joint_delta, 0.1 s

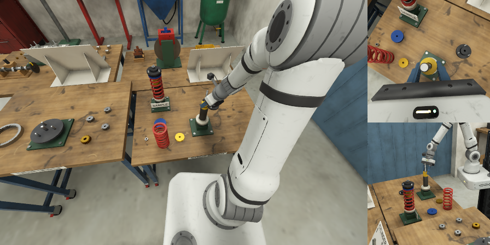R joints 3 15 130 57 25 82, 519 56 231, 34 34 -88, 70 -72 0, 39. Torso joints 503. Camera -4 153 784, 58 2 -82, 4 -100 0

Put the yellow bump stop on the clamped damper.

R500500500501500499517
